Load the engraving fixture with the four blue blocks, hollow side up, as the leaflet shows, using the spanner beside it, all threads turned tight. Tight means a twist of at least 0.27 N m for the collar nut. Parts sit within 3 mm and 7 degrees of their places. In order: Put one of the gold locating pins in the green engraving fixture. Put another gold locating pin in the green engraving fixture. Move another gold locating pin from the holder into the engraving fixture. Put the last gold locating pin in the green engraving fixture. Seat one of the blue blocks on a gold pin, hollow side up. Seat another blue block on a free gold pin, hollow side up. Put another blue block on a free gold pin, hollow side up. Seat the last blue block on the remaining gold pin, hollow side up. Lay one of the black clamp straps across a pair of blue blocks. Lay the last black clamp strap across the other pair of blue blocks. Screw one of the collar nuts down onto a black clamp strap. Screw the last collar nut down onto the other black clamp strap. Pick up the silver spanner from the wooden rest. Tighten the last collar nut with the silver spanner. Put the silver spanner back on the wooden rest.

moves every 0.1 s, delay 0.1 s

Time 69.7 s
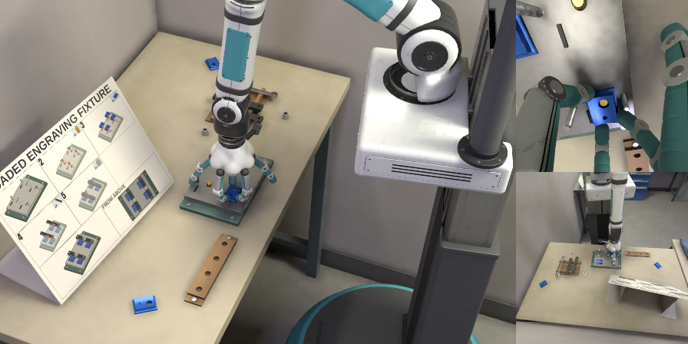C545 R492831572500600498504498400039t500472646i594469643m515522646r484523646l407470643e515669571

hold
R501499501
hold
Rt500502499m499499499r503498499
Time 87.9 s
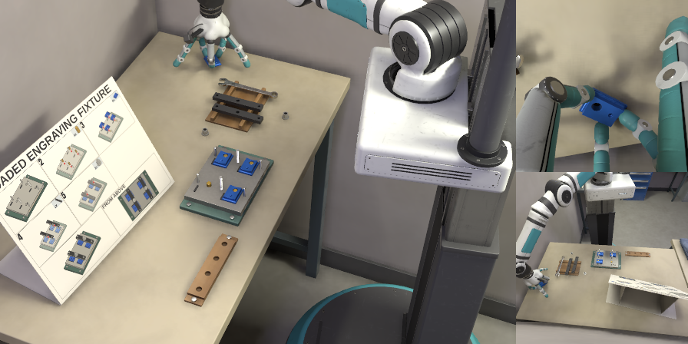C545 R475834707499600500500500600038t500473646i598468641m517523646r485521646l403469641e533729634

R501466487500494500500
R501475473500487500500i505499497m497497499r503498499
R501485460500480500500
R502493452500475500500
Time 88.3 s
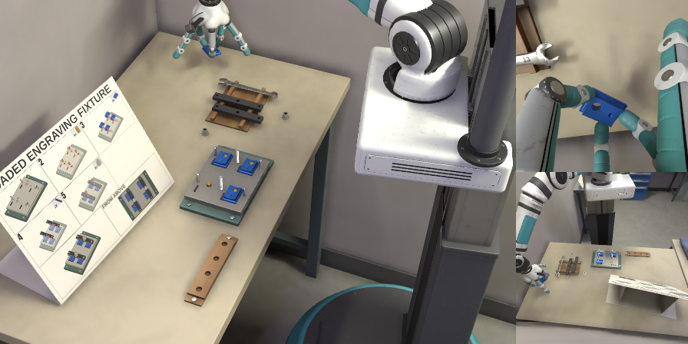C545 R475823701499600500491499600038t500473646i597468642m517523646r485521646l405469643e532709633

R502498446500472499500
R502499442499470499500
R503498439499469500500
R503498438500468500500m496497498r504498498
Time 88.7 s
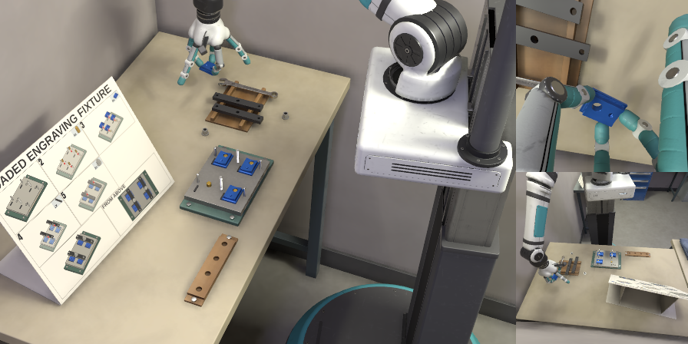C545 R475822676499600500446500584038t500473646i601467639m517523646r485521646l405469643e529691625

R502498438500468500500
R502498439499468499500
R502498440499469499500
R502498439500469500500
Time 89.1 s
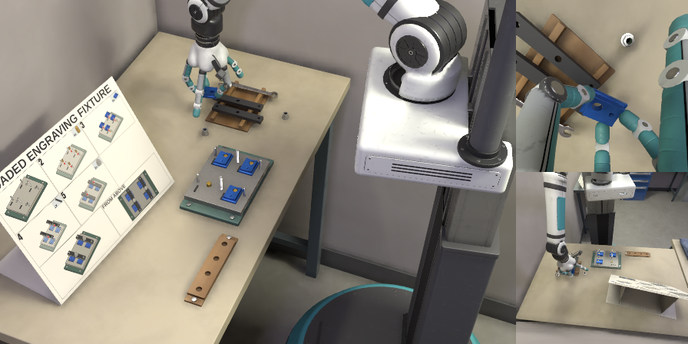C545 R476821649500600500413500550038t500473646i601467639m517524646r485521646l405469643e526678613

R502498439500468500500
R503498439499468500500
R502499440499468500500
R502499440499469500500
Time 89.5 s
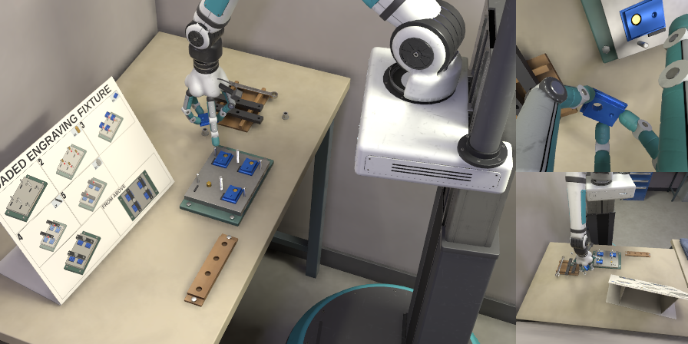C545 R476821626500600500400500510038t500473646i601467639m517524646r485521646l405469643e523671601

R502498440500469500500
R503498440500468500500
R503498440499468500500
R502498441499468500500
